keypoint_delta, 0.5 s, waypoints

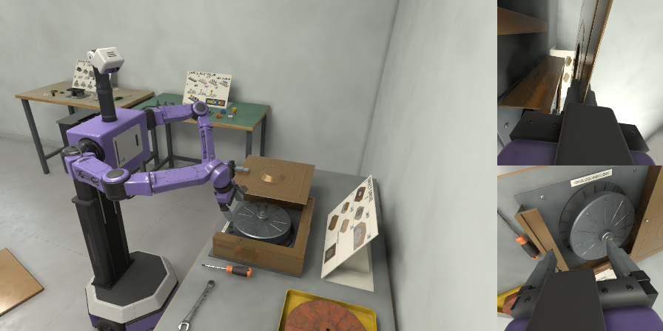R -30 752 1037, 32 92 22, 27 -31 91, 94. L 18 801 1426, 96 -8 -28, -8 -100 2, 10. Base. Camera 941, 2 47 88, 100 -3 0

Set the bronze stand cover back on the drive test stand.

R499499500500500500499500500 L457506299498498497498479497 B500500500
